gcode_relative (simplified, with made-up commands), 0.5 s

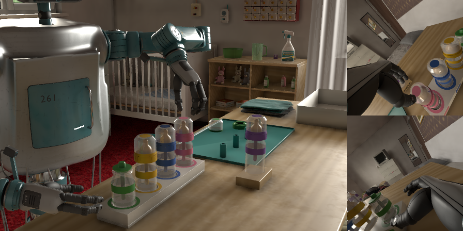R 500 -141 884, 6 96 -26, 100 -6 0, 73, tips 15 3 124, 21 91 126, 4 90 126. L 431 242 1004, 0 -1 -100, -100 1 0, 44, tips 15 -17 124, 22 -76 125, 4 -76 125. Base. Camera 1260 -578 1291, -71 66 -25, 68 73 -1

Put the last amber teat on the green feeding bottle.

T1 G91 G1 X0.0 Y0.0 Z0.0 A0.0 B0.0 C0.0 S73.3
T2 G91 G1 X-29.1 Y116.6 Z-17.2 A0.5 B0.0 C9.0 S44.5
